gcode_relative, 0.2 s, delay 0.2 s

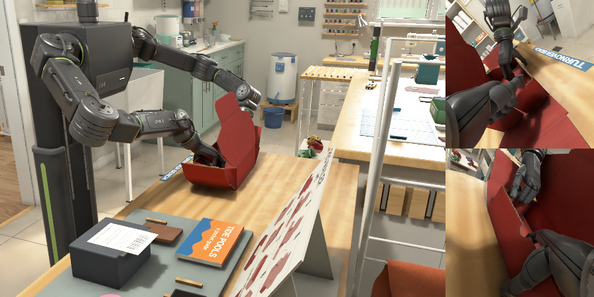R 463 -31 13, 2 2 -100, 82 56 3, 68, tips 13 -2 105, 20 79 105, 5 78 104, -8 34 54, -18 33 49. L 507 122 39, -2 -2 -100, 1 100 -2, 0, tips 54 -80 67, 19 -41 59, 5 -42 62, -10 -38 58, -24 -38 51. Base. Camera 879 -1169 535, -29 89 -34, 95 31 2

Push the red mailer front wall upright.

T1 G91 G1 X-1.2 Y-1.2 Z12.2 A-0.4 B0.6 C0.0 S67.3
T2 G91 G1 X0.6 Y-0.2 Z-1.4
